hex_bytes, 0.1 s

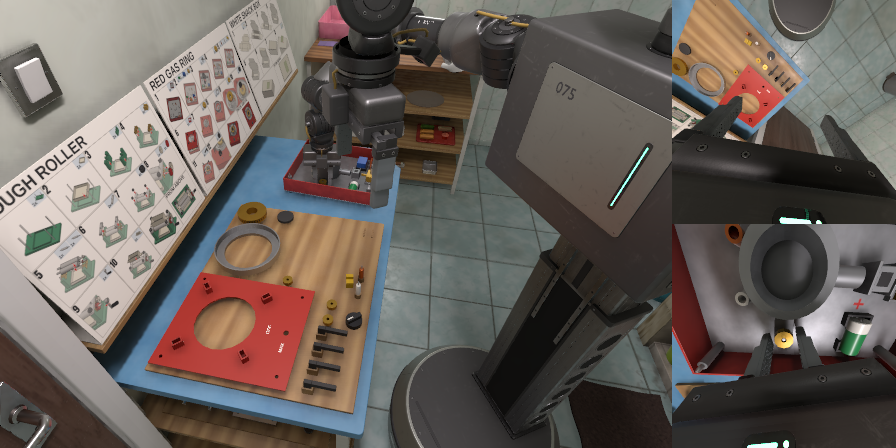R -41 740 984, 0 100 0, 100 0 1, 33. L 31 292 413, 0 100 0, 33 0 -94, 110. Base. Camera 779, 0 69 73, 100 0 0

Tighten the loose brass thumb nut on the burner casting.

8008008007FA800580B3B800800800800800800000800800800
